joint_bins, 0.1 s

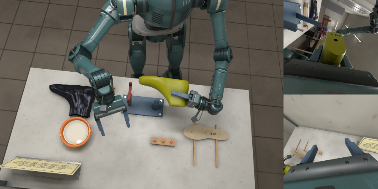R joints 69 45 -31 88 -123 88 13, 626 -327 400, 69 13 -71, 18 -98 0, 90. L joints 46 10 -39 60 -55 90 13, 463 -38 230, -45 -89 3, 13 -4 99, 51. Torso joints 443. Base. Camera 865 -302 1346, -35 10 -93, 17 98 4

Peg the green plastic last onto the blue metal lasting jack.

128 128 128 128 128 128 128 209 126 127 126 128 132 124 149 96 128 128 128 128
